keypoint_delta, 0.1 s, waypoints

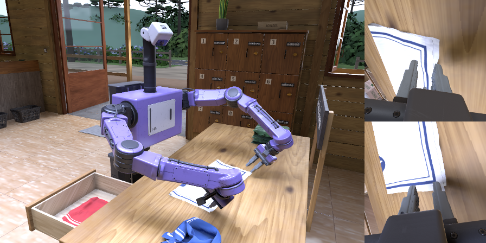R 118 564 841, -20 75 63, 65 59 -48, 26. L 350 566 1129, -55 80 23, 51 54 -67, 26. Base. Camera 1414, 1 29 96, 100 -2 0

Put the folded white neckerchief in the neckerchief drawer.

R502488494504503497499498502 L504487498500498503505504497 B500500500
